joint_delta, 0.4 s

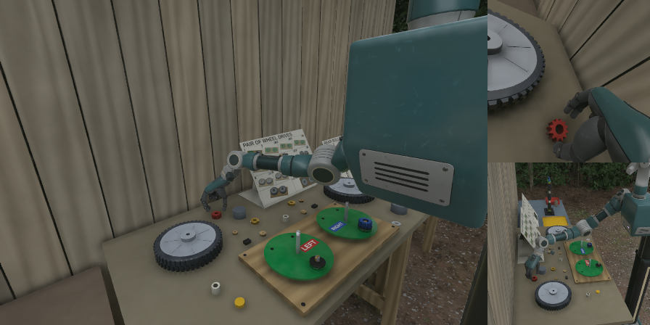R joints 48 2 -33 47 42 -56 -29, 688 31 43, 0 0 -100, 69 72 0, 49, tips 15 15 125, 23 79 126, 6 78 125, -10 40 66, -22 40 59. Torso joints 779. Base. Camera -76 431 501, 77 -56 -31, -60 -80 -5

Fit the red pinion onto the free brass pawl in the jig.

R497490502460507532474486t500507500i500492500m500492500r500500500l501500500 B500500500
